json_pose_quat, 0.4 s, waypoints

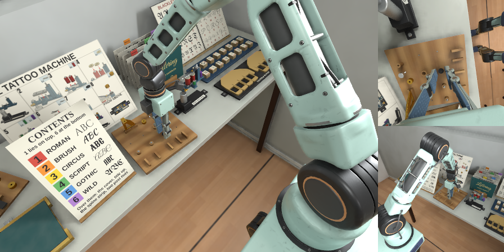R 531 -14 46, 0 1 -100, -100 1 0, 25. Base. Camera 78 279 682, 48 -44 -76, -72 -69 -5
{"arm": {"position": [0.531, -0.014, 0.046], "rotation": [0.004, -0.703, 0.711, 0.002], "gripper": 0.025}, "base": [0.000, 0.000, 0.000]}

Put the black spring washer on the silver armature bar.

{"arm": {"position": [0.531, -0.015, 0.045], "rotation": [0.003, -0.706, 0.708, 0.002], "gripper": 0.000}}
